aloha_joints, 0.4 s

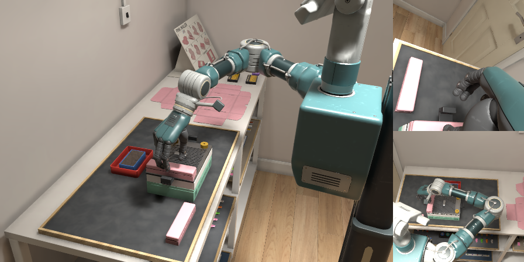R joints 93 37 -92 117 87 -52 8, 437 60 160, 0 0 -100, 28 96 0, 47, tips 15 16 124, 23 78 125, 6 78 125, -10 41 66, -21 39 60. Torso joints 650. Base. Camera 20 855 743, 35 -81 -48, -91 -41 2
[1.622, 0.644, -1.612, 2.040, 1.517, -0.905, 0.135, 0.49, 0.015, 0.016, 0.124, 0.023, 0.078, 0.125, 0.006, 0.078, 0.125, -0.010, 0.041, 0.066, -0.021, 0.039, 0.060, 0.650, 0.000, 0.000, 0.000]

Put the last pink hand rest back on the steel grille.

[1.556, 0.453, -1.639, 2.208, 0.930, -1.221, 1.164, 0.49, 0.015, 0.016, 0.124, 0.023, 0.078, 0.125, 0.006, 0.078, 0.125, -0.010, 0.041, 0.066, -0.021, 0.039, 0.060, 0.650, 0.000, 0.000, 0.000]
